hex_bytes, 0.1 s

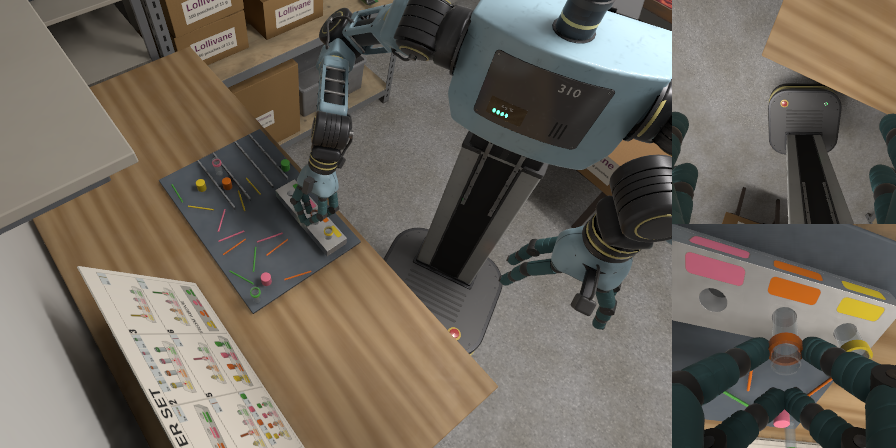R -22 887 573, -17 94 -29, 82 -2 -57, 16, tips 19 -15 131, 19 17 131, -19 6 130, -19 -6 130. L 333 594 270, 0 100 0, -88 0 47, 112, tips 19 66 131, 19 -66 131, -19 -66 131, -19 66 131. Base. Camera 965, 3 85 53, 100 -4 0

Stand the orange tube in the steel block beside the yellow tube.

808802822800800800FD4800800800800800800800800800800800800800800800800800800000800800800800800800800800800800800800800800800
